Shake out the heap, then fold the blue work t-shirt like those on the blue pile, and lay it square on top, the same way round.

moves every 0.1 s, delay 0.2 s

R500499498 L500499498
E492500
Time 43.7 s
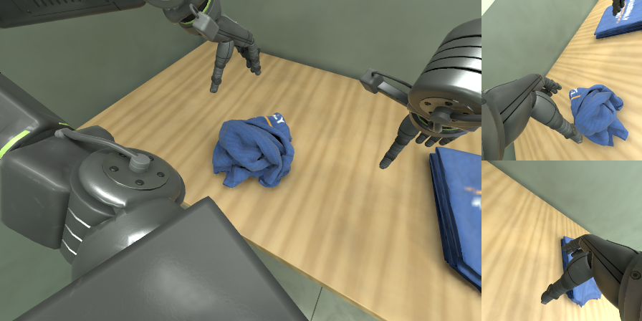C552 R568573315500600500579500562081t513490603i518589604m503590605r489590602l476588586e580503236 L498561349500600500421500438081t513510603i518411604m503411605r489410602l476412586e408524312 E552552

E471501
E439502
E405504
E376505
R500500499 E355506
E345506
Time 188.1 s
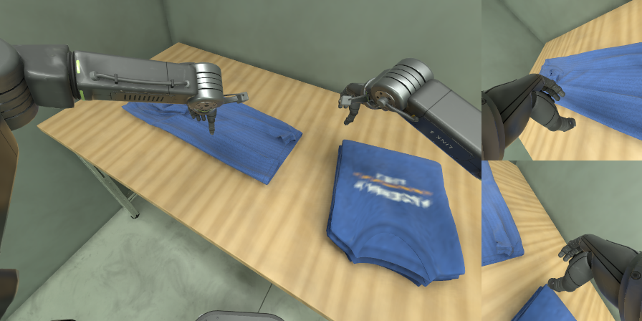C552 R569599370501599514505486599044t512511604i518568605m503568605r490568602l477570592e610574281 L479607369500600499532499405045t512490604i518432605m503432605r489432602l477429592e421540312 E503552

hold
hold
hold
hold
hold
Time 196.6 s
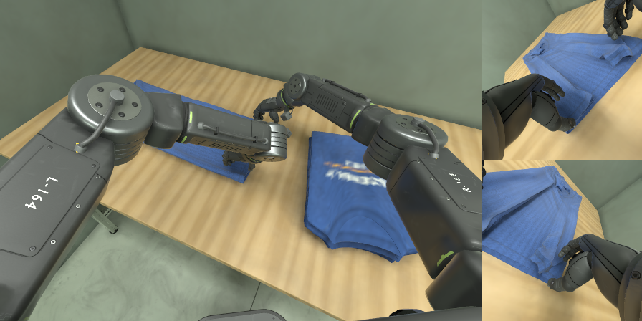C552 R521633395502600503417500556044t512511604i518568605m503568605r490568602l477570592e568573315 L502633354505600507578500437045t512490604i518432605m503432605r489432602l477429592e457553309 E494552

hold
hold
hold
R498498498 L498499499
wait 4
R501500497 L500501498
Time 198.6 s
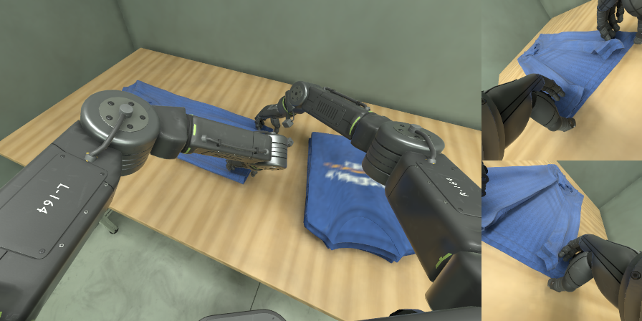C552 R523638394501600502417500556044t512511604i518568605m503568605r490568602l477570592e568576314 L504638353506600506574500432045t512490604i518432605m503432605r489432602l477429592e457558308 E494552

R499506498500500501500 L499507499
R500506498 L499507499e500512499
R499506498 L499506499
R500506498 L499505499
R499498498 L499498499
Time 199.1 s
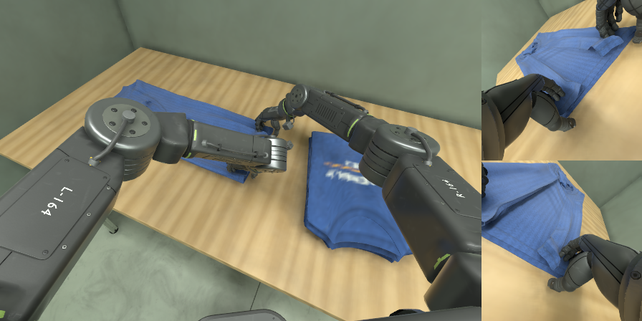C552 R523640394500600502417499556044t512511604i518568605m503568605r490568602l477570592e567577314 L504641353506600507573500432045t512490604i518432605m503432605r489432602l477429592e457561308 E494552

Lm500500501
hold
hold
Ri500501500
hold
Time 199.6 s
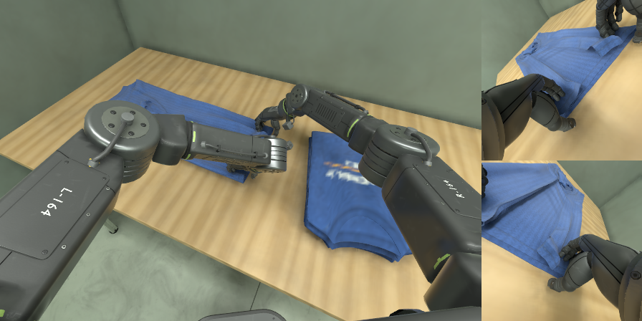C552 R523640394500600502417499556044t512511604i518568605m503568605r490568602l477570592e567577314 L504640353506600507573500432045t512490604i518432605m503432605r489432602l477429592e457562308 E494552

R500500498
L499501500
R499501498 L499502499
L500502499
R499501498t500501500r500497500l500497500 L500502499t500499500m500501500r500503500l500502500
R499501499t501508500i500496500m500498500r500494500l500494500 L499502500t501491500i500504500m500503500r500506500l500507500
R498501499t500503500i500497500m500497500r500497500l500497500 Lt500496500r500503500l500501500
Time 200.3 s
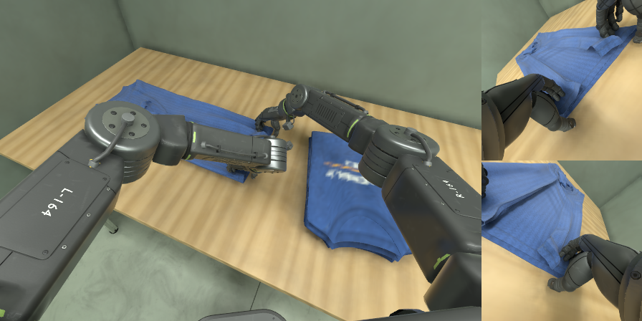C552 R523640394500600502417499556045t512511604i518568605m503568605r490568602l477569592e567577314 L504641354506600507573500432045t512490604i518432605m503432605r489432602l477430592e457562308 E494552

R498501499t501508500i500495500r500496500l500497500 L498502500t501492499i500505500r500504500l500504499
R498501499t500499500i500499500m500499500r500499500l500499500 Lt500501500i500501500m500500501r500502500l500501500
R498501499t500502500i500495500m500495500r500497500l500497500 L498501500t500498500i500504500m500504500r500503500l500503500
R498501499t499503500r500496500l500496500 Lt500497500i500505500m500504500r500505500l500505500
R498501499i500495500m500495500r500496500 L498501500t500496500m500504500l500503500
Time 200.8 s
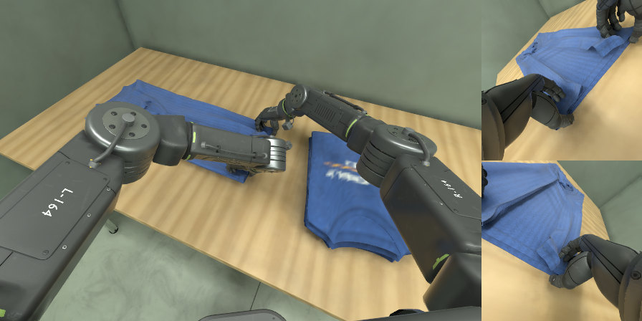C552 R523640394500600502417499556036t513517604i518565605m503566605r490563602l477565592e566577314 L504641354506600507573501432035t513483604i518436605m503435605r489437602l477435592e457562308 E494552

R498501499t500504500i500495500m500495500r500495500l500495500 L499501500t500496500i500505500m500504501r500505500l500504500
R499501499t500504500i500495500m500495500 L499501500t500497500i500505500m500504501l500504500
R499501499t500504500i500495500m500495500r500495500l500495500 L499502500t500497500i500505500m500504501r500505500l500505500
R499501499t500504500i500495500m500495500 L498502500t500497500i500505500m500504500l500504500
R498502499t500504500i500495500m500495500r500495500l500495500 Lt500496500i500506500m500505500r500505500l500505500
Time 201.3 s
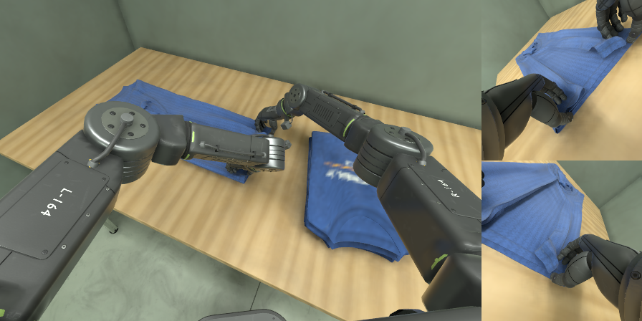C552 R522640395500600502417499556023t513522604i518559605m503558605r490556602l476557592e565577315 L503641355506600507573501432023t513478604i518443606m503442605r489444603l477442592e457562308 E494552

R498502499t500504500i500495500m500495500 L499502500
R498501499t500504500i500495500m500494500r500495500l501495500 L499502500t499496500i500507499m500504500r500505500l500505500
R499502499t500504500i500495500m500494500 L499502500t499496500m500504500
R499502499t500505500i500495500m500494500r500495500l500495500 L499502500t499496500i500506500m500504501r500506500l500506500
R499502499t500505500i500494500m500494500r500495500l500495500 L499502500t500495500i499505500m500503501r500506499l500506500
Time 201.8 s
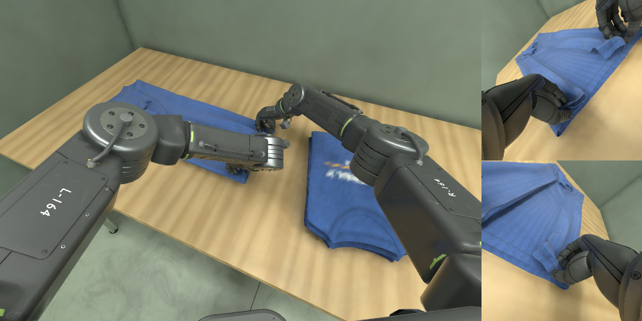C552 R521640395500600502417499556012t513527605i517553606m503550606r490549602l477551592e563577315 L502641355506600507573500432012t513473604i518450605m504448604r489450603l477449592e456562309 E494552

R499502499t500506500i500494500m500494500r500495500l500495500 L499502500t500495500i499506500m500504501r500506499l500506500
Rt500506499i500493499m500493499r500495500l500495500 Lt500495500i500507499m500504500r500506500l500506500
R500501499t500507499i500492499m500493499r500494500l500495500 Lt500494499i500507498m500504500r500505500l501506500
Rt500506500i500493499m500494499r500494500l500495500 Lt501492499i500507498m500505500r500505500
Rt500506500i500498500 Li500506498
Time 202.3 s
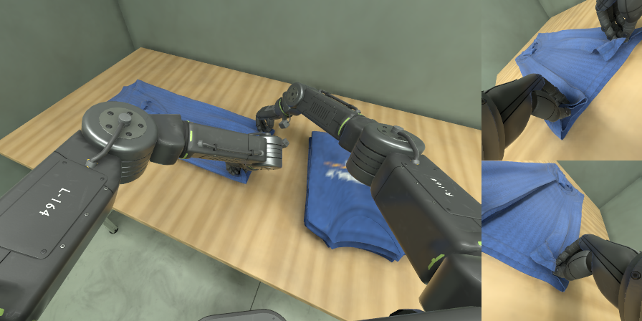C552 R521640396500600502417499556000t513533605i518547606m503542606r489543602l476544592e562577315 L502641356506600507573500432004t512470605i518455606m504453605r489458603l476457592e456562309 E494552

R500502498t500508499i500499499 Li499503499m499500500l500500499
Rt502520492i499487495m501495497 Lt504475490i498513495m500505498l500500499
Rt504536481i498477489m502490494 Lt506461477i497522489m501510495
Rt507545469i496470484m502487492 Lt508456469i497527485m501512493
Lt508456469m501513493
